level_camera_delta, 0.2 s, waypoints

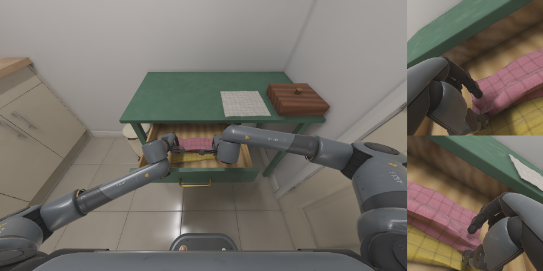R 57 560 396, -12 98 15, 11 -13 98, 14, tips 17 25 123, 25 67 125, 6 44 75, -13 40 67. L -142 561 408, 12 98 16, 12 15 -98, 13, tips 17 -26 124, 25 -67 125, 6 -44 75, -13 -40 67. Base. Head 0 49. Camera 1285, 0 75 66, 100 0 0

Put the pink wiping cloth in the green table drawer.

R501487500500500500499t500500500i500499499m500500500r500500500 L500488500500500500501t500500500i500500500m500500500r500500499 B500500500 E500500
